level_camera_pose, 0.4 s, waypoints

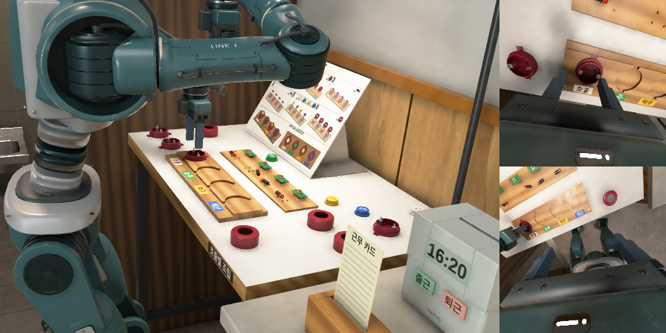R -45 244 1135, 0 100 0, 26 0 -97, 110. L -117 510 1443, 0 100 0, 43 0 -90, 59. Base. Camera 575, 3 37 93, 100 -7 0
R489561534500600500526500403110 L471628611500600500543500410059 B500500500

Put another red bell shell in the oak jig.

L454628636500600500554500416064
